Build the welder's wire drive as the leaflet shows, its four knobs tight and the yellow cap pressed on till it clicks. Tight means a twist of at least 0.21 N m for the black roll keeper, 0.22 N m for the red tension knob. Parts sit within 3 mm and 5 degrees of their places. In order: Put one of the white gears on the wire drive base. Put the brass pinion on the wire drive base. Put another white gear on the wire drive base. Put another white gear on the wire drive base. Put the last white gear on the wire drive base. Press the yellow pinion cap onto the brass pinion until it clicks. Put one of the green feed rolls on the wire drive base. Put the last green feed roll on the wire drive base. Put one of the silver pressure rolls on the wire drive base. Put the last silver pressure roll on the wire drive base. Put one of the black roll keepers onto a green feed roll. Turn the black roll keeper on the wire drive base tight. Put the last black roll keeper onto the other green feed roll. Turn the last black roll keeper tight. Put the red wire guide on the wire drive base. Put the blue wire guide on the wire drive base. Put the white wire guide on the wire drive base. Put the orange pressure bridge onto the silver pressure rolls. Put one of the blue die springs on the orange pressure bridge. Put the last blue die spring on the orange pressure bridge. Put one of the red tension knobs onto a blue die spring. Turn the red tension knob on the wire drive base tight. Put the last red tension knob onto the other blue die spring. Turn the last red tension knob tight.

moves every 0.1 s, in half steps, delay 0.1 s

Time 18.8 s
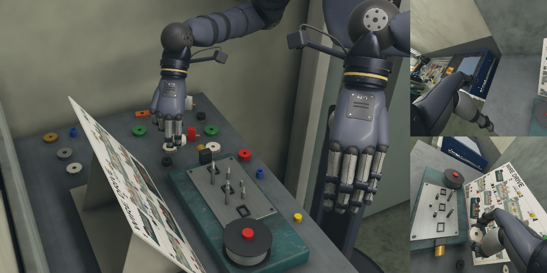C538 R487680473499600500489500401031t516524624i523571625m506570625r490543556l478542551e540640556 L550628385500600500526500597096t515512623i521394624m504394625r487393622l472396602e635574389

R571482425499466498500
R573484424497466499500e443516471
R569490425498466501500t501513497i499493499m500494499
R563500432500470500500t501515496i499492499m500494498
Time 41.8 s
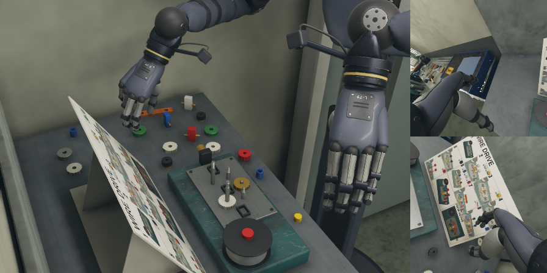C538 R464672482484598509449500414054t515513625i524581626m506581625r490540566l479539560e531633562 L550628385500600500526500597096t515512623i521394624m504394625r487393622l472396602e635574389

R424536547492532490500
R414548532492528490500
R409558514493522492500
R407562498493514494500
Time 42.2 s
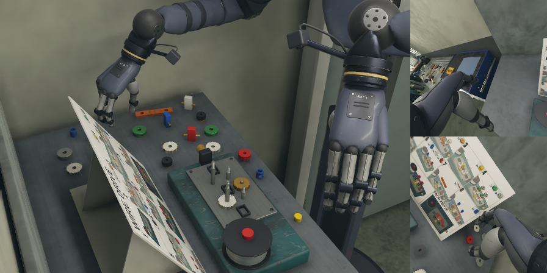C538 R451677491493600507432500426054t515513625i524581626m506581625r490540566l479539560e527635559 L550628385500600500526500597096t515512623i521394624m504394625r487393622l472396602e635574389

R409564487494508496500
R417564479495506498500
R424564476497504499500
R438558479
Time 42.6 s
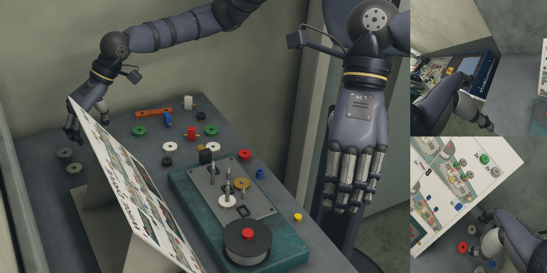C538 R430693490499600501425500434054t515513625i524581626m506581625r490540566l479539560e514640549 L550628385500600500526500597096t515512623i521394624m504394625r487393622l472396602e635574389

R452550482498500501500
R471540488
R486528493
R496516495
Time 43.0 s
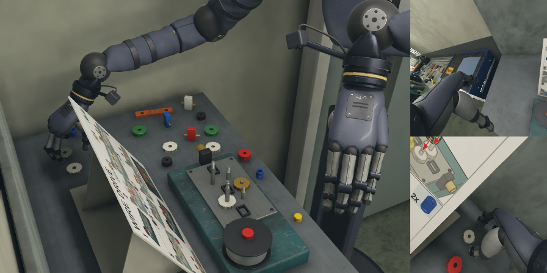C538 R419704486500600500424500435054t515513625i524581626m506581625r490540566l479539560e505642540 L550628385500600500526500597096t515512623i521394624m504394625r487393622l472396602e635574389

hold
R500500500
hold
Rt500502500i500498500m500498500
R501510502t500503500
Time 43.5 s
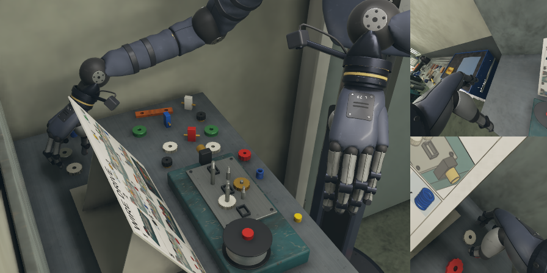C538 R418706485500600500424500435054t515513625i524581626m506581625r490540566l479539560e504642539 L550628385500600500526500597096t515512623i521394624m504394625r487393622l472396602e635574389

R503522501t500501500
R503532501t500505500i500497500m500498500
R503532501t500502500m500498500
R501526502t500503500
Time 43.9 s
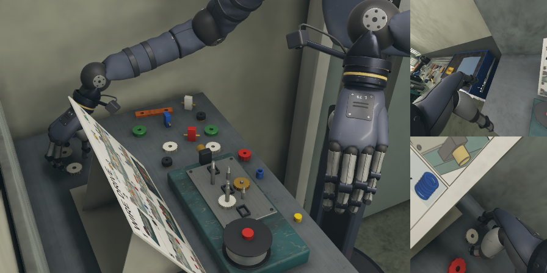C538 R419710486500600500424500435049t515515625i524579626m506579625r490540566l479539560e505643537 L550628385500600500526500597096t515512623i521394624m504394625r487393622l472396602e635574389

R500520500499500498500i500498500m500499500
R500510500t500504500i500497500m500498500
Rt500501500i500499500m500499500
R501502502t500504500i500498500m500498500
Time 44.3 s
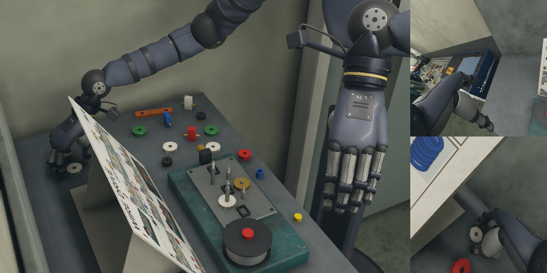C538 R419714486500600499424500434044t515517625i524576626m506577625r490540566l479539560e504644536 L550628385500600500526500597096t515512623i521394624m504394625r487393622l472396602e635574389

Rt500509498i500495499m500496499r500500498l500500498
R500502500t501515497i499492499m500493499r500500497
Rt501517496i499491498m500492498l501500497
Ri499491498r500500497l501501497
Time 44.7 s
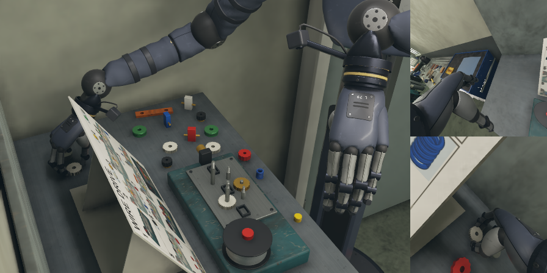C538 R419714486500600500424500434032t515525623i523572625m506572624r490540564l479539558e504644536 L550628385500600500526500597096t515512623i521394624m504394625r487393622l472396602e635574389

Rt501512498m500494499r500500497
Rt501508499i500493499m500496500r500500497l500500498
Rr500500497l500500498
R500494500t501511498i499492499m500495499l500500498
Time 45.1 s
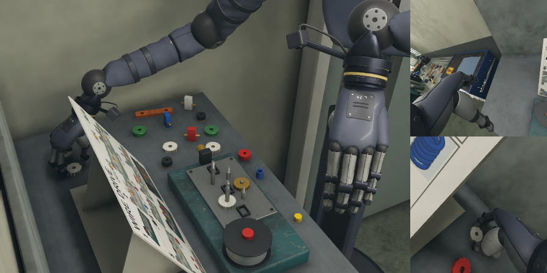C538 R419714486500600499424500435032t515525624i524571625m506572625r490540561l479540555e504644536 L550628385500600500526500597096t515512623i521394624m504394625r487393622l472396602e635574389

R500478500t501514497m500494498r500501497l500501498
R501466504501498502500t501510498i499495499m500497499l500501498
R507464512500494500500
R515468526500490500500i499494499r499501499l500501499
